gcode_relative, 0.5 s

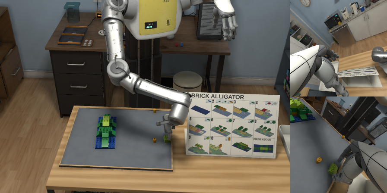R 595 -134 51, 0 0 -100, -98 21 0, 25, tips 14 22 134, 16 79 135, 7 47 80, -11 43 71. L 578 98 552, 0 0 -100, -100 0 0, 104, tips 9 10 133, 25 -112 135, 6 -113 135, -11 -113 131. Base. Camera 1781 -711 1222, -76 29 -58, 36 93 1

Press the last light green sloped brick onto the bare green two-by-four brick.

T1 G91 G1 X-0.4 Y0.2 Z-18.1 A0.2 B0.2 C0.3 S25.4
T1 M100 (thumb) 0.2 1.0 0.0
